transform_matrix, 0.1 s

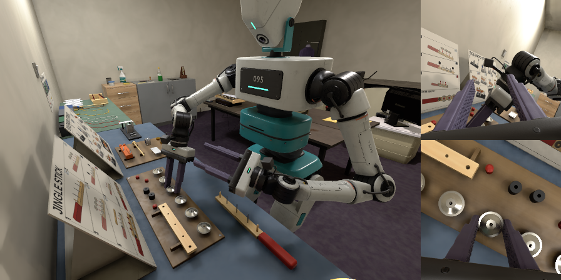R 488 -76 808, 29 11 -95, 35 -94 0, 42. L 425 53 983, 49 -85 20, -79 -34 50, 58. Base. Camera 716 539 1283, -50 -76 -40, -83 56 -1
right matrix: 0.891 0.348 0.290 0.488 0.332 -0.938 0.105 -0.076 0.309 0.002 -0.951 0.808; gripper: 0.042
left matrix: 0.362 -0.793 0.490 0.425 0.402 -0.342 -0.850 0.053 0.841 0.504 0.195 0.983; gripper: 0.058
base: 0.000 0.000 0.000

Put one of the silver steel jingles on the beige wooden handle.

right matrix: 0.891 0.348 0.290 0.488 0.332 -0.937 0.106 -0.076 0.309 0.002 -0.951 0.808; gripper: 0.034
left matrix: 0.359 -0.817 0.452 0.434 0.391 -0.308 -0.867 0.047 0.847 0.488 0.209 0.986
